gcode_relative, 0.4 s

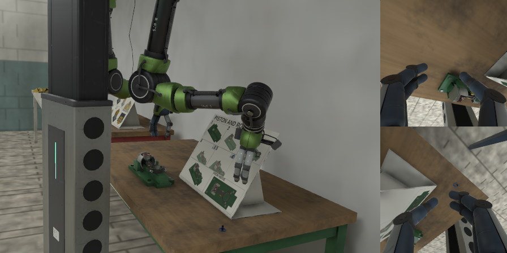R 198 -412 152, -7 10 -99, -88 -48 2, 21, tips 0 -19 145, 12 18 147, -12 19 147. L 416 259 134, -11 -14 -98, 11 -99 13, 62, tips 0 40 146, 12 -39 147, -12 -39 147. Base. Camera -572 -1014 451, 67 73 -17, 74 -67 6

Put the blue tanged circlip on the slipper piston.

T1 G91 G1 X-41.2 Y10.3 Z-74.3 A-5.6 B-2.2 C-10.4 S20.7
T2 G91 G1 X0.0 Y0.0 Z0.0 A0.0 B0.0 C0.0 S62.2
